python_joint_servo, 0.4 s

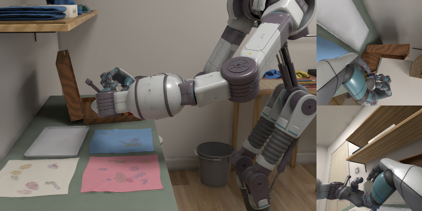R joints 41 12 -35 92 -61 11 126, 745 164 201, 32 91 -26, 68 -3 74, 41, tips 22 26 153, 30 87 154, 6 87 154. L joints 70 45 -59 68 142 -68 47, 761 186 192, -33 -91 25, -51 39 76, 66, tips 21 -15 153, 30 -101 154, 5 -101 154. Torso joints 499. Base. Camera 712 1601 553, -10 -95 -29, -99 11 0
right.servo_j([0.720, 0.207, -0.614, 1.614, -1.067, 0.191, 2.191])
right.gripper.move(0.041)
right.move_thumb(0.022, 0.026, 0.153)
right.move_index(0.030, 0.087, 0.154)
right.move_middle(0.006, 0.087, 0.154)
left.servo_j([1.218, 0.793, -1.030, 1.184, 2.484, -1.195, 0.814])
left.gripper.move(0.066)
left.move_thumb(0.021, -0.015, 0.153)
left.move_index(0.030, -0.101, 0.154)
left.move_middle(0.005, -0.101, 0.154)
torso.move(0.499)
base.move(0.000, 0.000, 0.000)

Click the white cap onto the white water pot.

right.servo_j([0.706, 0.276, -0.614, 1.674, -1.043, 0.180, 2.215])
right.gripper.move(0.026)
right.move_thumb(0.022, 0.033, 0.152)
right.move_index(0.030, 0.082, 0.154)
right.move_middle(0.006, 0.084, 0.154)
left.servo_j([1.219, 0.791, -1.027, 1.166, 2.484, -1.210, 0.807])
